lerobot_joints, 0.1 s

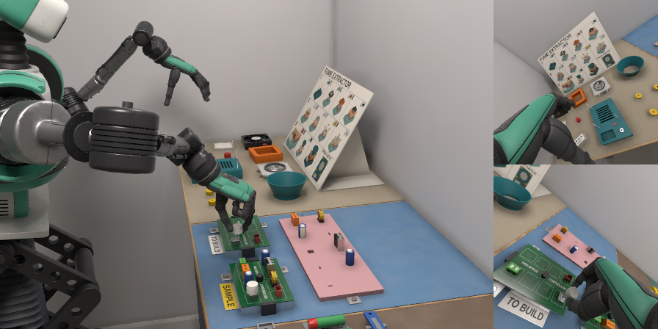R joints 113 60 -122 130 -137 69 -86, 458 -191 70, 0 -1 -100, 98 -19 0, 8, tips 15 30 124, 15 61 125, 7 45 63, -10 42 56, -22 41 51. L joints 34 56 1 121 56 -98 25, 478 333 233, 0 0 -100, -100 0 0, 96, tips 15 12 123, 21 -106 124, 4 -106 125, -13 -107 122, -28 -104 102. Torso joints 235. Base. Camera 141 -1266 622, 28 89 -35, 95 -32 -4
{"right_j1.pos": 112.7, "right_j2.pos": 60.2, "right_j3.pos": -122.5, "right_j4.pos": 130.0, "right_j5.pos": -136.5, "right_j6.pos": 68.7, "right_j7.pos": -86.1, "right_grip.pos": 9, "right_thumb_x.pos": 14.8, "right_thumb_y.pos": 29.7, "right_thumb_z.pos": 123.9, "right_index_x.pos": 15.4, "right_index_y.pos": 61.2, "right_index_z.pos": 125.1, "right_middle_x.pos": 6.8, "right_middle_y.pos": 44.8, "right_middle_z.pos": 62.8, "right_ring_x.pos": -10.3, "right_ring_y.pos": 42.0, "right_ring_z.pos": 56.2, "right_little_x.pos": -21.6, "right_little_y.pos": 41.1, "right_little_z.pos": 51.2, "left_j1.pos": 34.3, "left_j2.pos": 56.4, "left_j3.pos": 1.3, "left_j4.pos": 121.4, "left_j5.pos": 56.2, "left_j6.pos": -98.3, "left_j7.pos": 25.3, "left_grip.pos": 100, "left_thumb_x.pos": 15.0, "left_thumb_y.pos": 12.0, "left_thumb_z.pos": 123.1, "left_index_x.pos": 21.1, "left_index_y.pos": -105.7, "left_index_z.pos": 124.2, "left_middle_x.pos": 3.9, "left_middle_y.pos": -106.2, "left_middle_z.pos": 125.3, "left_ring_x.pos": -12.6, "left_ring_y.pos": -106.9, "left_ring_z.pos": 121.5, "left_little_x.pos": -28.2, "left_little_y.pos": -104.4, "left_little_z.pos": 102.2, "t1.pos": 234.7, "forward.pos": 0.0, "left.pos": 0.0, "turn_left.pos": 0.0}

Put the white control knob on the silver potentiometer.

{"right_j1.pos": 112.0, "right_j2.pos": 59.3, "right_j3.pos": -122.3, "right_j4.pos": 130.8, "right_j5.pos": -137.2, "right_j6.pos": 69.5, "right_j7.pos": -84.4, "right_grip.pos": 0, "right_thumb_x.pos": 15.8, "right_thumb_y.pos": 40.1, "right_thumb_z.pos": 120.4, "right_index_x.pos": 16.3, "right_index_y.pos": 51.6, "right_index_z.pos": 121.8, "right_middle_x.pos": 6.8, "right_middle_y.pos": 44.8, "right_middle_z.pos": 62.7, "right_ring_x.pos": -10.6, "right_ring_y.pos": 42.3, "right_ring_z.pos": 56.0, "right_little_x.pos": -21.1, "right_little_y.pos": 41.0, "right_little_z.pos": 51.0, "left_j1.pos": 34.3, "left_j2.pos": 56.4, "left_j3.pos": 1.4, "left_j4.pos": 121.4, "left_j5.pos": 56.2, "left_j6.pos": -98.3, "left_j7.pos": 25.3, "left_grip.pos": 100, "left_thumb_x.pos": 15.0, "left_thumb_y.pos": 12.0, "left_thumb_z.pos": 123.1, "left_index_x.pos": 21.1, "left_index_y.pos": -105.7, "left_index_z.pos": 124.2, "left_middle_x.pos": 3.9, "left_middle_y.pos": -106.2, "left_middle_z.pos": 125.3, "left_ring_x.pos": -12.6, "left_ring_y.pos": -106.9, "left_ring_z.pos": 121.5, "left_little_x.pos": -28.2, "left_little_y.pos": -104.4, "left_little_z.pos": 102.2, "t1.pos": 234.7, "forward.pos": -0.1, "left.pos": 0.0, "turn_left.pos": 0.0}
